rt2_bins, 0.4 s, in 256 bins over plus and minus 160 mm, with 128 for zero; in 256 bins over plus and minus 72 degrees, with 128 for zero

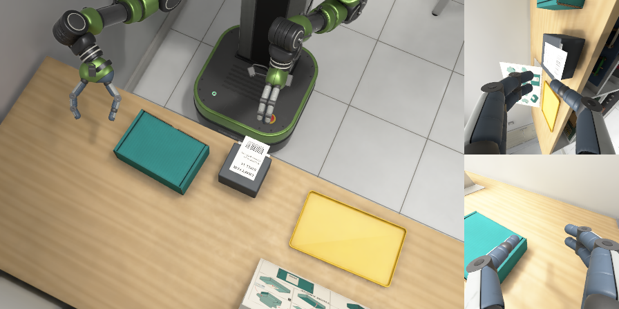R 669 -229 173, 84 34 -42, 45 -87 19, 73, tips 0 -45 146, 12 44 147, -12 45 147. L 463 188 145, 92 14 -35, -36 2 -93, 26, tips 0 22 146, 12 -21 147, -12 -21 147. Base. Camera 1026 327 1489, -30 -12 -95, -43 90 2

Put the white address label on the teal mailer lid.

0 128 128 128 128 128 128 108 128 128 128 128 128 128 128 128 128 133 129 110 126 122 123 202 128 128 128 128 128 128 128 128 128 128 128 128
